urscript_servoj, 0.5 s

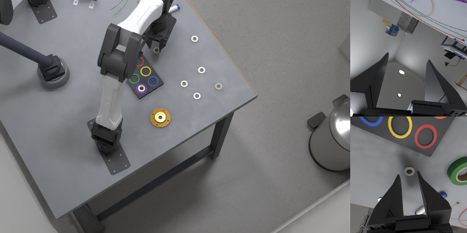R joints 39 28 88 62 91 -3, 337 -77 40, 4 2 -100, -67 74 -1, 34. L joints -48 -58 167 10 27 -8, 280 324 109, 93 -29 -22, 22 93 -30, 75. Camera 34 -789 1574, 16 29 -95, 89 -45 1
servoj([0.6863, 0.4862, 1.5332, 1.0834, 1.5801, -0.0452]) # right
rq_move(139) # right
servoj([-0.8414, -1.0151, 2.9079, 0.1826, 0.4789, -0.1461]) # left
rq_move(0) # left

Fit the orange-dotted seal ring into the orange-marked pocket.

servoj([0.6895, 0.5494, 1.4963, 1.0836, 1.5801, -0.0426]) # right
